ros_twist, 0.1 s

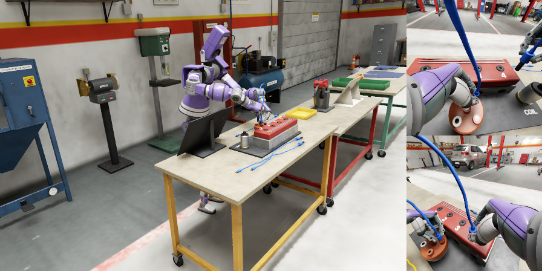R 555 -298 227, -2 56 -83, 100 5 0, 7, tips 14 31 124, 15 61 125, 7 45 63, -10 38 59. L 543 -161 137, -21 -56 -80, -98 12 17, 1, tips 11 -35 124, 17 -58 125, 7 -44 65, -10 -38 59. Base. Camera 1108 -2071 791, -45 82 -35, 89 46 -7

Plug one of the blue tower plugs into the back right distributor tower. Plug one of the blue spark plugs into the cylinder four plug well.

right_twist: {linear: {x: 0.000, y: 0.000, z: 0.000}, angular: {x: 0.00, y: 0.00, z: 0.00}}
right_gripper: {position: 0.000}
right_thumb: {thumb_x: 0.000, thumb_y: 0.000, thumb_z: 0.000}
right_index: {index_x: 0.000, index_y: 0.000, index_z: 0.000}
right_middle: {middle_x: 0.000, middle_y: 0.000, middle_z: 0.000}
right_ring: {ring_x: 0.000, ring_y: 0.000, ring_z: 0.000}
left_twist: {linear: {x: 0.001, y: 0.001, z: -0.010}, angular: {x: 0.00, y: 0.00, z: 0.00}}
left_gripper: {position: 0.000}
left_thumb: {thumb_x: 0.000, thumb_y: 0.000, thumb_z: 0.000}
left_index: {index_x: 0.000, index_y: 0.000, index_z: 0.000}
left_middle: {middle_x: 0.000, middle_y: 0.000, middle_z: 0.000}
left_ring: {ring_x: 0.000, ring_y: 0.000, ring_z: 0.000}
cmd_vel: {linear: {x: 0.000, y: 0.000}, angular: {z: 0.00}}
